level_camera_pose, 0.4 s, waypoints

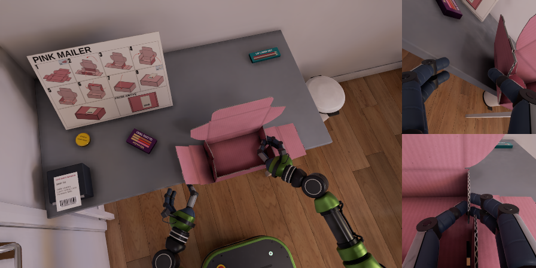R 293 962 332, -22 41 88, 95 -11 28, 0, tips 0 -8 144, 12 7 147, -12 5 146. L -25 966 155, -9 39 91, 77 -56 32, 59, tips 0 38 145, 12 -38 147, -12 -37 147. Base. Camera 1770, 5 94 35, 100 -5 0
R573741333478541588595489528000t500500500i500500500m500500500 L494742289491539591577444532059t500500500i500500500m500500500 B500500500

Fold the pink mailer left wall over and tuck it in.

R573742333478540589595488529000t500520489i500470480m500488494 L501736302522548585563426526061t500502500
